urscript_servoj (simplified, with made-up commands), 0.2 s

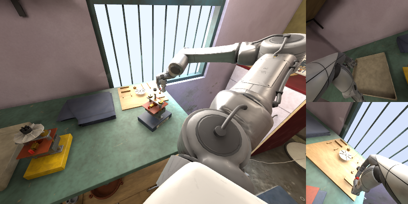R joints 97 125 -111 109 -102 42 -144, 437 -611 92, 3 -2 -100, 90 -43 4, 0, tips 18 40 122, 19 60 124, 7 47 70, -11 45 62. L joints 77 57 -44 115 67 -99 66, 658 189 276, 0 0 -100, -100 0 0, 104, tips 9 10 133, 25 -112 135, 6 -113 135, -11 -113 131. Torso joints 627. Base. Head -54 38. Camera 105 -71 498, 46 -63 -62, -81 -59 0
right: servoj([1.6890, 2.1807, -1.9373, 1.9084, -1.7839, 0.7388, -2.5072])
right: rq_move(255)
right: set_thumb([0.018, 0.040, 0.122])
right: set_index([0.019, 0.060, 0.124])
right: set_middle([0.007, 0.047, 0.070])
right: set_ring([-0.011, 0.045, 0.062])
left: servoj([1.3512, 1.0018, -0.7653, 2.0040, 1.1624, -1.7319, 1.1503])
left: rq_move(0)
left: set_thumb([0.009, 0.010, 0.133])
left: set_index([0.025, -0.112, 0.135])
left: set_middle([0.006, -0.113, 0.135])
left: set_ring([-0.011, -0.113, 0.131])
set_torso([0.627])
set_base([0.000, 0.000, 0.0000])
set_head([-0.9385, 0.6719])

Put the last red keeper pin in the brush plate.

right: servoj([1.7310, 2.2836, -1.9150, 2.0353, -1.7278, 0.7724, -2.6391])
right: set_thumb([0.018, 0.047, 0.119])
right: set_index([0.021, 0.053, 0.120])
right: set_middle([0.007, 0.048, 0.068])
right: set_ring([-0.011, 0.046, 0.061])
left: servoj([1.3519, 1.0013, -0.7658, 2.0032, 1.1616, -1.7318, 1.1500])
set_base([0.000, 0.000, -0.0001])
